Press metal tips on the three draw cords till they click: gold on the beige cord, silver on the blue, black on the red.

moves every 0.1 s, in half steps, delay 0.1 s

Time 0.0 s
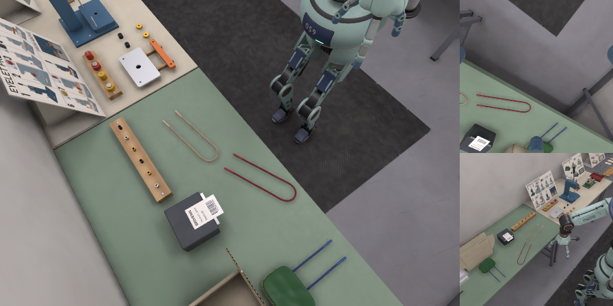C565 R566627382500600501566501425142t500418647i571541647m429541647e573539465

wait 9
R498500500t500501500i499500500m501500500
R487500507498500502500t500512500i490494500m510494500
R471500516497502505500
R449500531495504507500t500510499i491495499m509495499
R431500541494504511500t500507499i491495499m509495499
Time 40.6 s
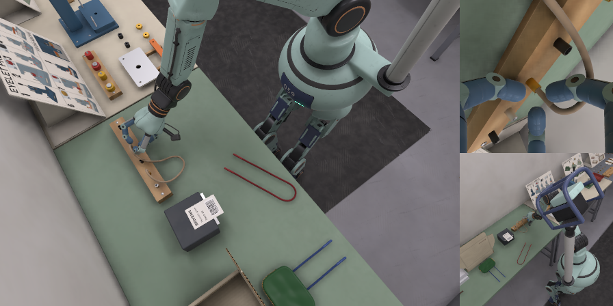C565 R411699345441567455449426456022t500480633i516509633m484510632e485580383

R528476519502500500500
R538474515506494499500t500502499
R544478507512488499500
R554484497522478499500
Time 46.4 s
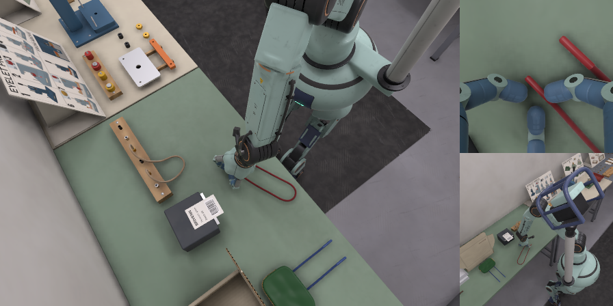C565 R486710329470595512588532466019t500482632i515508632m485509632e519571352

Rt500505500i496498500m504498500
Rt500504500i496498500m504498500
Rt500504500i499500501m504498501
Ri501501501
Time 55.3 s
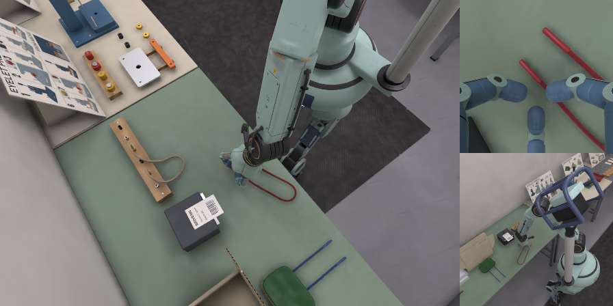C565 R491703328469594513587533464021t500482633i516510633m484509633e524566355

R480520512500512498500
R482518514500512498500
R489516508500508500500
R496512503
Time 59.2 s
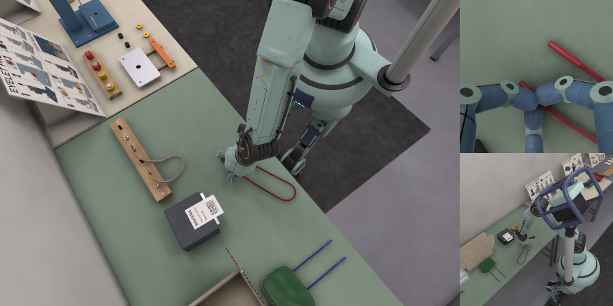C565 R486707331471595514582532453002t500493628i509503631m491502631e520569354

R467466507471532496500
R457462509460544496500
R449458511454552497500
R447460511452554496500
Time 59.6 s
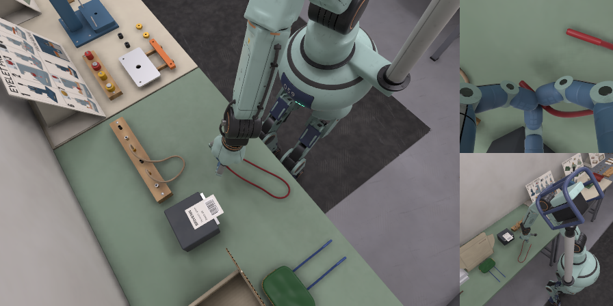C565 R480700332476597501569518430002t500493628i509503631m491502631e518562364

R443466512448554497500
R441472512448554497500
R437480513453552498500
R433488512461550498500
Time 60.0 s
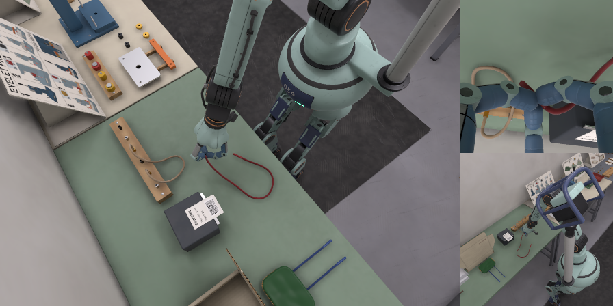C565 R466692334472592472530480407002t500493628i509503631m491502631e514557375

R431496511461548498500
R433500512459546500500
R433502514459546500500
R433500512460544502500
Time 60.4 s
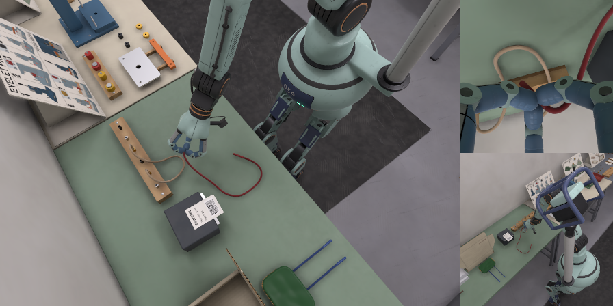C565 R451691336460581458495452412002t500493628i509503631m491502631e507559379

R433502512458542505500
R435504512458540505500
R435504510460536506500
R438504507463532508500
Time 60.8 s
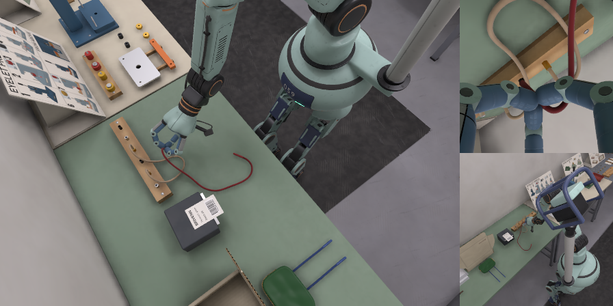C565 R436691338444566450472428437002t500493628i509503631m491502631e498566380

R443508502469526509500
R450510494477520507500
R459512488485512505500
R466512483493506504500
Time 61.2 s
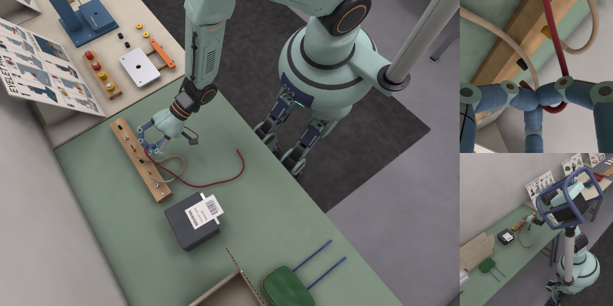C565 R423692338432552448466415460002t500493628i509503631m491502631e490575378

R474510483
R480508484t500509495i480491483m521491483
R487506488
R492506493
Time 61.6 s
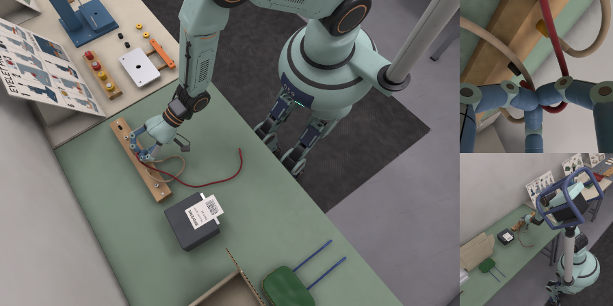C565 R417694334430550449467414462001t500493629i509502632m491502632e488580376

R495502497t500510493i479491481m521491481
hold
hold
hold
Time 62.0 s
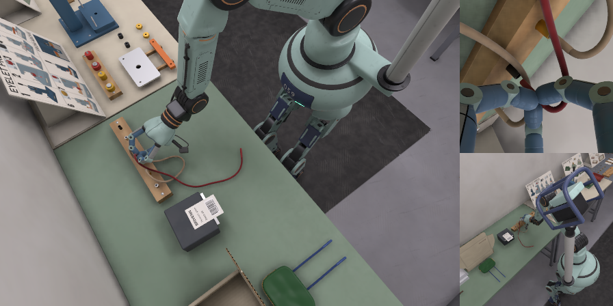C565 R417694333430550449467414462001t500493629i509502632m491502632e487581376

hold
R500502498
R497504496
R500506498
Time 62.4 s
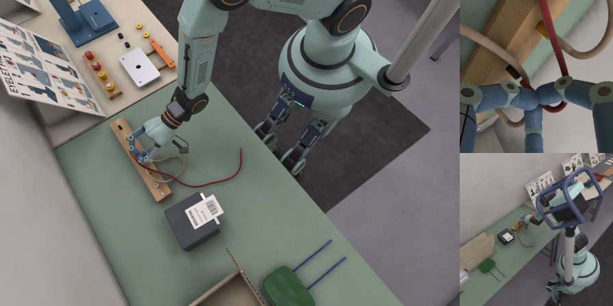C565 R416694333430550449467414462001t500493629i509502632m491502632e487581376

R502506500
R504506499
hold
R496502499
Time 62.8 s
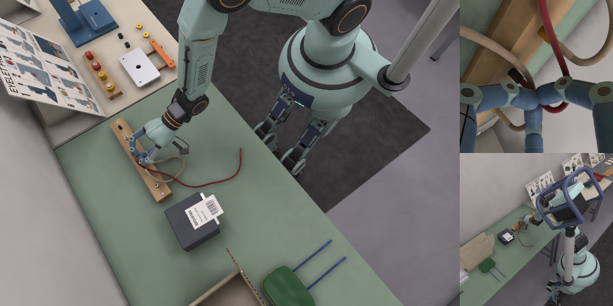C565 R417696333430550449467414462001t500493629i509503632m491502632e487582375

R492502500
R498502500
R507502503
R502502500
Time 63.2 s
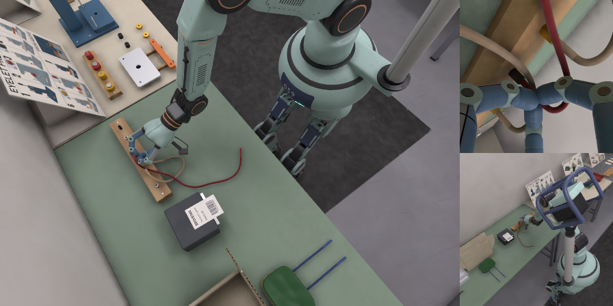C565 R416696333430550449467414461001t500493629i509503632m491502632e487583376

R495502497
R498502498
R502502502
hold
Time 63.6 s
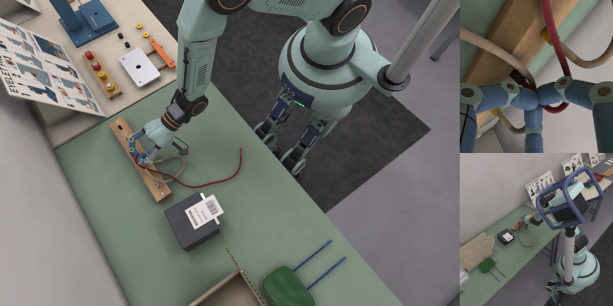C565 R416696333430550449467414461001t500493629i509503632m491502632e486583375

hold
hold
hold
hold
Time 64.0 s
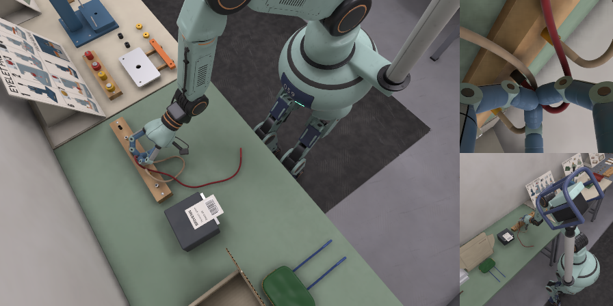C565 R416696333430550449467414462001t500493629i509503632m491502632e486583375

hold
R502502502505500493500t500508495i481492485m519492485
R505502503508500488500t500507496i483493487m517494487
R505502503511500483500t500506497i485494489m516494489
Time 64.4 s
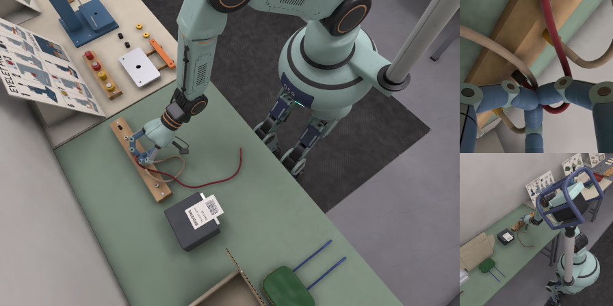C565 R417696333432553450464416460001t500493629i509503633m491502633e487582376

R502502502514500481500t500505497i486494489m515494489
R502502500514500481500i486494490m514495490
R502504500512500481500i487494491
R500504502510500488500t500504498m513495491
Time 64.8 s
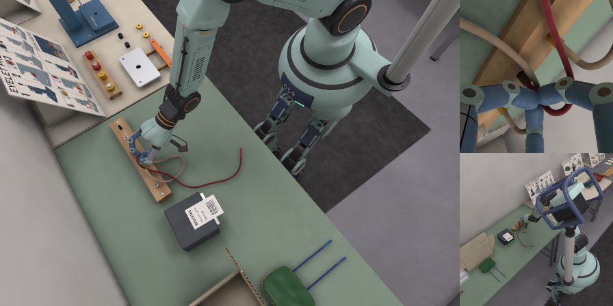C565 R417697334439565455455424453001t500494630i509504633m491503633e490578376

Ri488494491
hold
R500502500i488494491
Ri488494492m512495492
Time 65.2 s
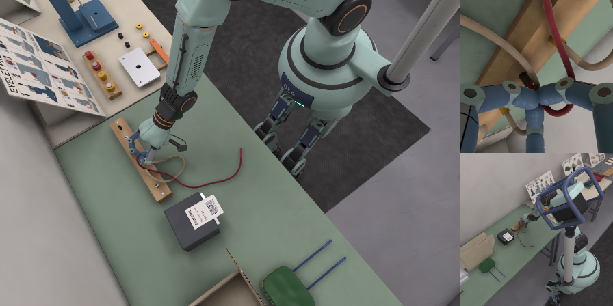C565 R418697334442570457451429450001t500494631i509504633m491503633e490577377

hold
hold
Rt500505496i486493489m515493489
R500508502496500503500t500510492i480489482m520490482
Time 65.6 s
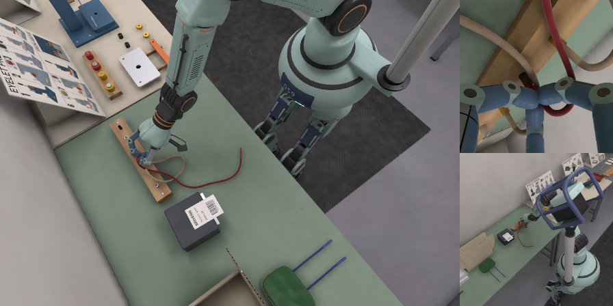C565 R418697334442570457451429450000t500494631i508504634m491503633e490577377

R500512502495500505500t500512490i478488479m523489479
R500516502
R500518502i477488479
R502518502500500500500
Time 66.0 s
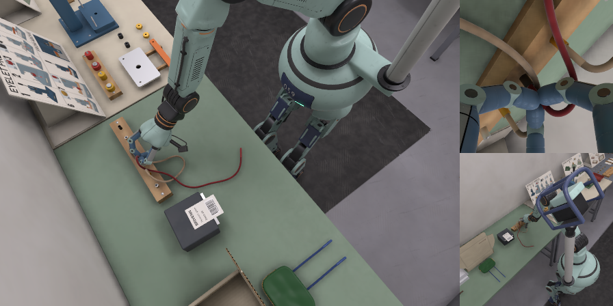C565 R417698334440567456453426452000t500495630i508505633m491504633e489578376

R502520502
hold
R500512502
R500514502
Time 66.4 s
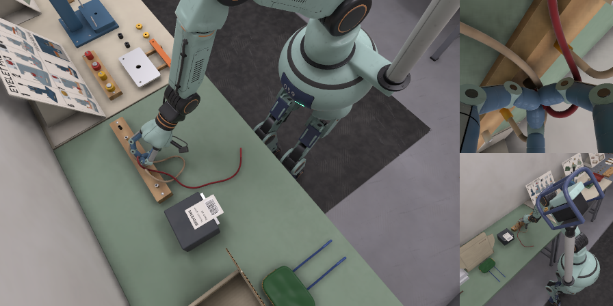C565 R418699334440566455453426452000t500495630i508505634m491504634e489579376

R500516502
hold
hold
hold
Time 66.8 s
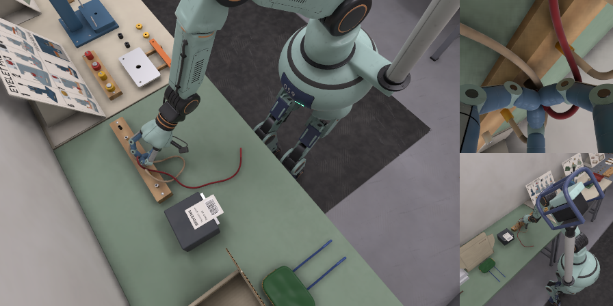C565 R418700334440566455453426452000t500496630i508505633m491505634e489579376

hold
Rm523487479
hold
R500502500500500500500
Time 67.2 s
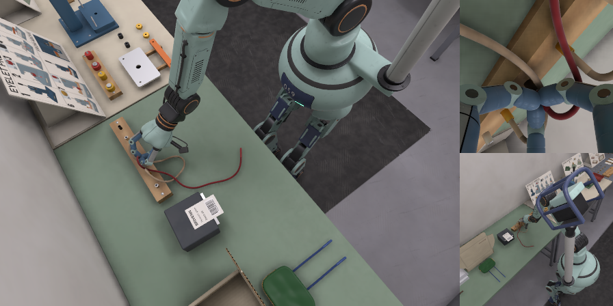C565 R417700334440566455453426452000t500496630i508506634m491505634e489580376

Rt500506494i483489485m518490485
R500506502t500498499i494496494m507497494
R503504504502500498500t500488502i507504499m494505499
R502502502t500487502i509505499m492506499
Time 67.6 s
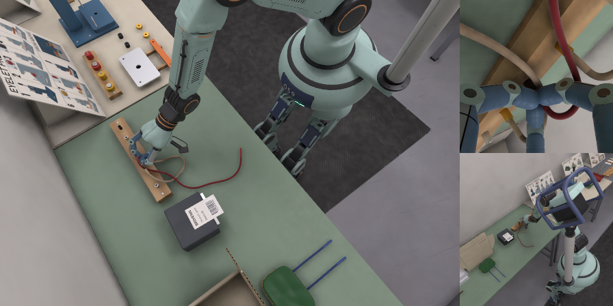C565 R418700334440566455454426452001t500494630i508505633m491504633e489579376

Rt500490502i509505499m492506499
Ri505502500m495503500
Rt500497501i501501500m499501500
hold
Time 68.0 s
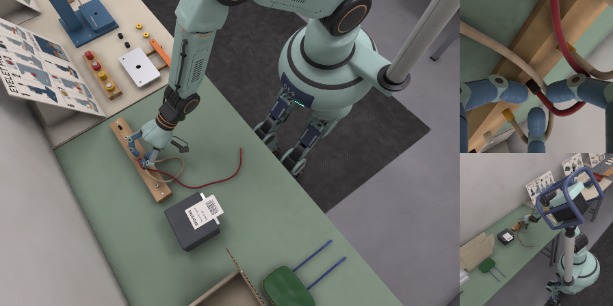C565 R418700334441567456453427451021t500482632i516510632m484510632e489579376

Ri499500501
R500500500t500498502
R500498502
R505494505
R512488510
R522482516t500501500
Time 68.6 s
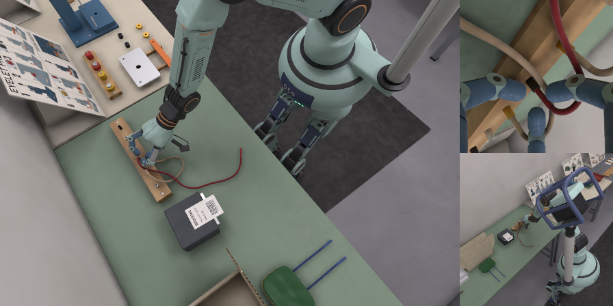C565 R419699335441567456453427451022t500480633i516509633m484510632e489578377

R531478520502500500500t500501499
R543476518507496496500
R556478515513492493500
R571484508524486489500
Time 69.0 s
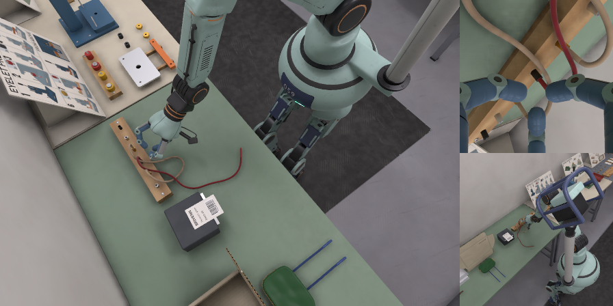C565 R427694339443570457453429448021t500481633i516509633m484510632e494572379

R586490500533478483500
R595494496541472479500
R601498493544468478500
R606500490546464478500
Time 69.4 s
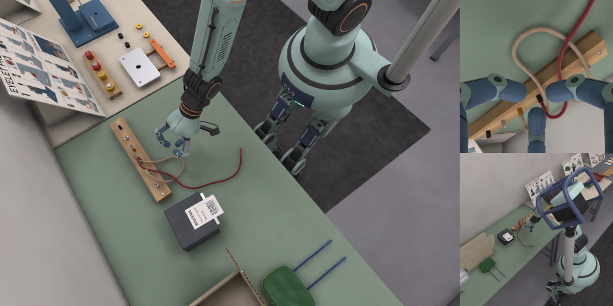C565 R447692340459586469457451424021t500481633i516509633m484510632e504562379

R608502489548460478500
R608510489550458477500
R606518488552458477500
R600526487552458475500
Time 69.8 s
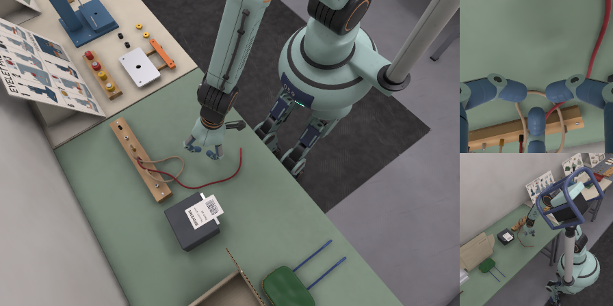C565 R470693339479598493479489403021t500481633i516509633m484510632e514557375

R592534489552458475500
R578536492546462478500
R562530493536470484500
R538524496522482489500
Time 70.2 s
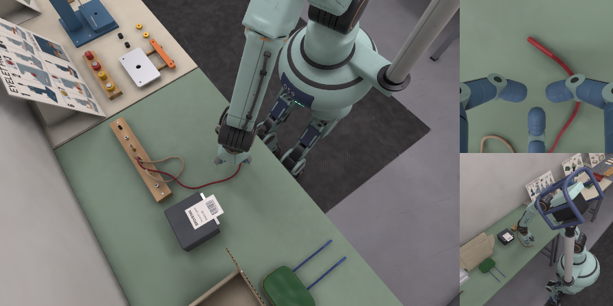C565 R489700338492597525509525404021t500481633i516509633m484510632e517564362

R518516498511492494500
R506508499
hold
R500502500
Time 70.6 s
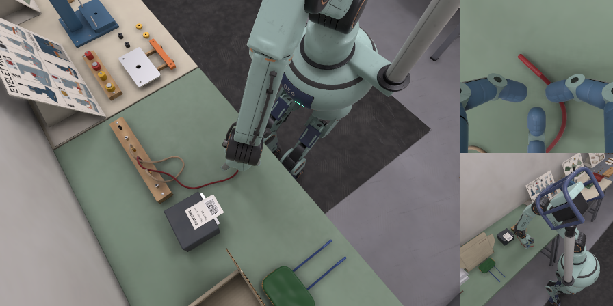C565 R493703338494595532516532407021t500481633i516509633m484510632e518568356

hold
R498502502
R501508512
R505518523502502500500
R506522529
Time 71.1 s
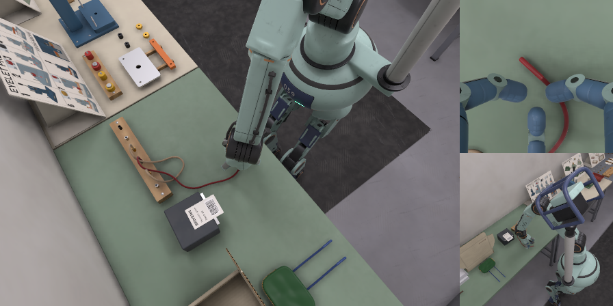C565 R493704339495595532516532407021t500481633i516509633m484510632e517569356

R506520527500502500500
R504514518
R501512506
R500510502
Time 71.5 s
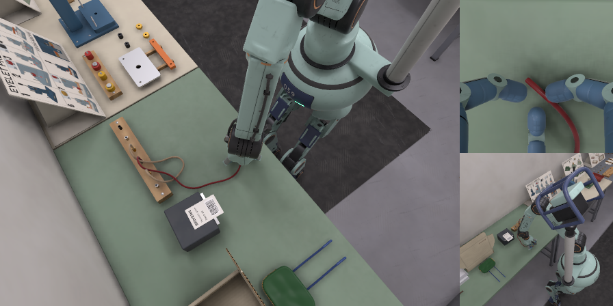C565 R494708344495595532514533407021t500481633i516509633m484510632e516570356

R500508500
R500508500
R500508500
R500508498
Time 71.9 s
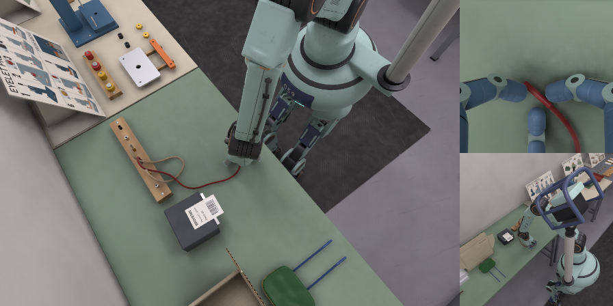C565 R494710344495594532514533407021t500481633i515509632m484510632e515571355

R500510500m500500501
Ri501501501
hold
Ri501502502
Ri501503502
Ri501503503m499502503
Ri501504503m499503503
hold
Ri501504503m499503503
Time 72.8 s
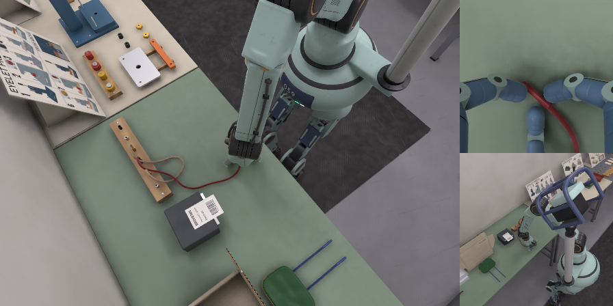C565 R494710344495595532514532406020t500481633i515508631m485508631e515572354

Rt500505500i497501502m503500502
Ri497499501m503499501
Rt500505500i496499501m504499501
Rt500504500i496499501m504499501
R500508500i497499501m503498501
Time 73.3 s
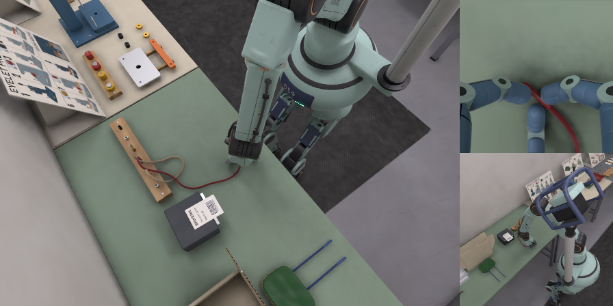C565 R494710344495595532514532406012t500485632i512507632m488507632e515572354

Rt500504501i496498501m503498501
Ri499499501m504498501
Ri501501500m500501500
Rt500504501
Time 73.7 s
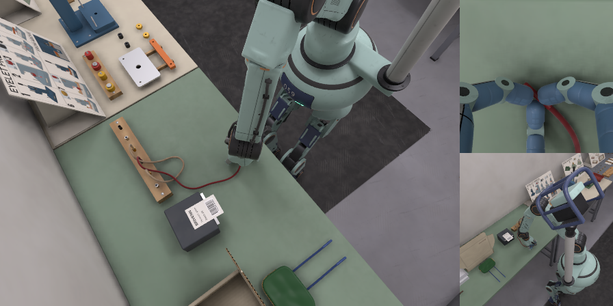C565 R494710344495595532514533407006t500488632i510505633m491504633e515572354

hold
Rt500500499i495497497m505498497
Rt500505496i487492491m513493491
Rt500511492i481489485m519489484
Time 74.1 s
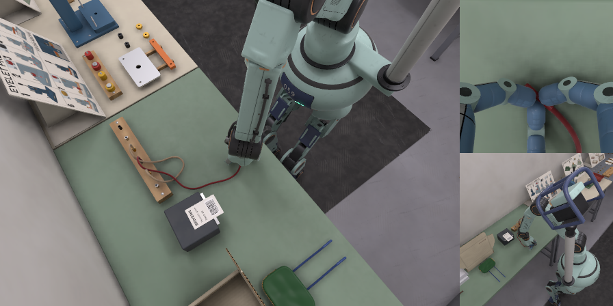C565 R494710344495595532514533407005t500490631i510505632m491504632e515572354

Rt500514491i480490483m520490482
Rt500510494i481491483m520491482
hold
hold
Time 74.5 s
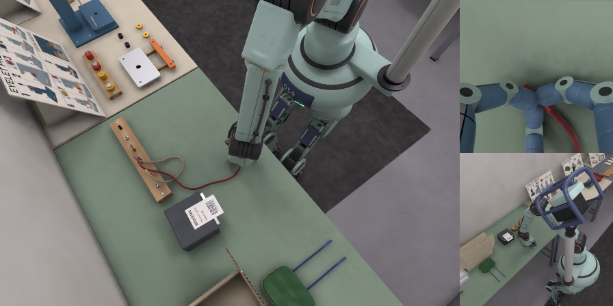C565 R494711344495595532514533407001t500493628i509503631m491502632e515572354

hold
hold
R500496500
R500490500
R498484500
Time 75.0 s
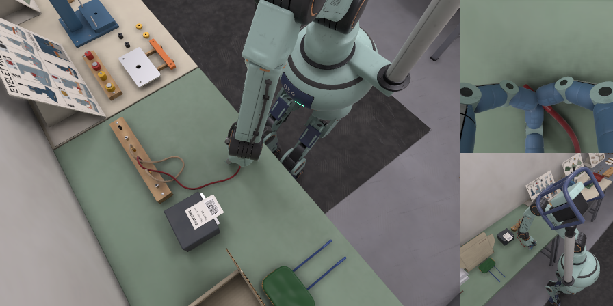C565 R494710344495595532514533407001t500493628i509503632m492502632e515572354

R494478501498502502500
R482470504493508506500
R467464507485514507500
R446460514476520513500
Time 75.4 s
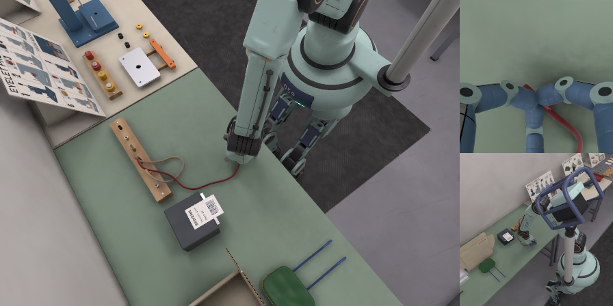C565 R492705344494595530511531405001t500493628i509503632m492503632e516568358

R428454519469526519500
R416452520464530522500
R410454521462530522500
R406462522462530522500
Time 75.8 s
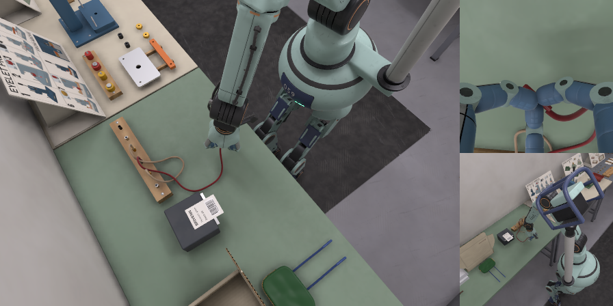C565 R477696347486598510490509401001t500493628i509503632m492503632e515558371

R403470523462530522500
R401480523462528522500
R401490523461526520500
R397496524465526520500
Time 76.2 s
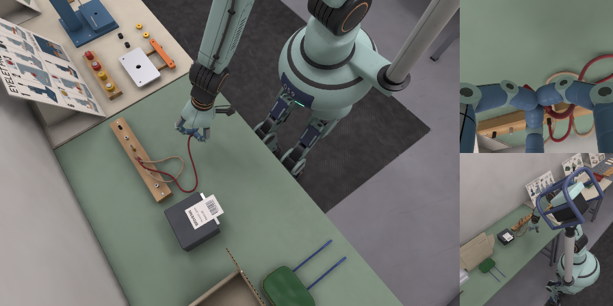C565 R456689351469594486469477408001t500493628i509503632m492503632e512555382

R391496525469524517500
R391500525469520517500
R393502525467520519500
R397502524465518520500
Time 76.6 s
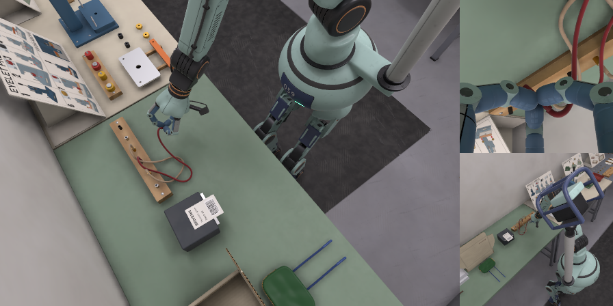C565 R436689355456585472459453421001t500493628i509503632m492503632e501560387

R398502521465514520500
R400504521465512520500
R404508520465510520500
R416514518471508518500
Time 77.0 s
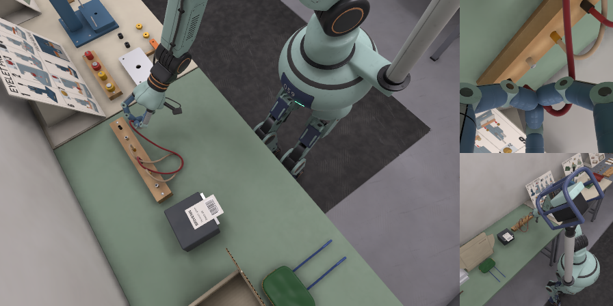C565 R410688360439567457459427445001t500493628i509503632m492503632e489570392

R435518514477504515500
R461522508484502510500
R482524504t500510494i480490482
R494518499498500502500
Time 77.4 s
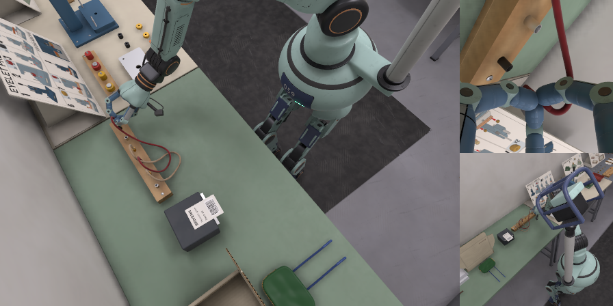C565 R395691363431552449465415461001t500493628i509503632m492503632e479582397

R500514498
Rt500511493m521490481
R500502500
hold
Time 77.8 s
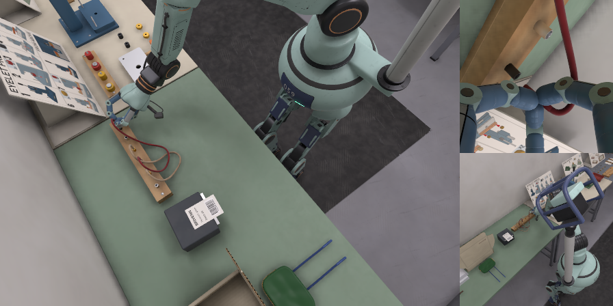C565 R394694363431551449466414461001t500493629i509503633m492503632e477585397

hold
R500504500496504499500
R500506500491506496500
R502506500491506494500
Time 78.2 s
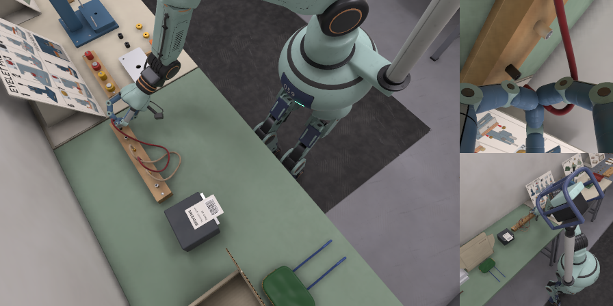C565 R394695363430550449465414464001t500493629i509504633m492503633e477586396

R502506500493506495500
R502510500495502497500
R502512502
R504508501
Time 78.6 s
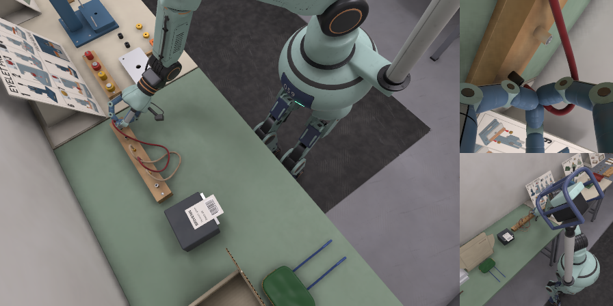C565 R395696363430550448461413469001t500493629i509504633m492503633e476587396

R502504500
R496502499
R491502498
R498504500
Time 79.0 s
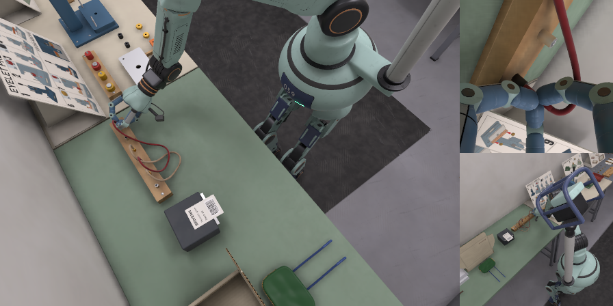C565 R394697363430550448461413469001t500493629i509504633m492503633e476588396

R507502503t500511492i479489480m522489480
R502502502
R493502497
R498502498
